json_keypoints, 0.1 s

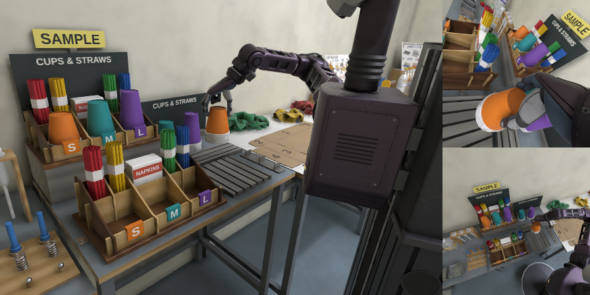R 423 -225 198, 0 -1 -100, 92 38 0, 55, tips 13 3 105, 20 71 105, 5 71 106, -8 35 49, -18 35 44. Base. Camera 127 613 452, 29 -87 -39, -94 -33 5
{"arm": {"points": [422.6, -224.1, 318.5, 388.0, -239.5, 198.6, 457.2, -210.9, 198.4], "thumb": [12.7, 3.5, 104.5], "index": [19.6, 71.1, 105.4], "middle": [4.9, 70.9, 105.5], "ring": [-8.5, 35.1, 48.5], "little": [-18.3, 34.7, 43.7]}, "base": [0.0, 0.0, 0.000]}

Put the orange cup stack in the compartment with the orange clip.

{"arm": {"points": [409.6, -167.7, 329.2, 383.4, -181.8, 209.1, 436.7, -153.5, 209.3], "thumb": [12.8, 11.5, 104.6], "index": [19.6, 67.6, 105.5], "middle": [5.0, 66.8, 105.1], "ring": [-8.9, 34.5, 49.2], "little": [-17.8, 33.9, 44.3]}, "base": [0.0, 0.1, 0.000]}
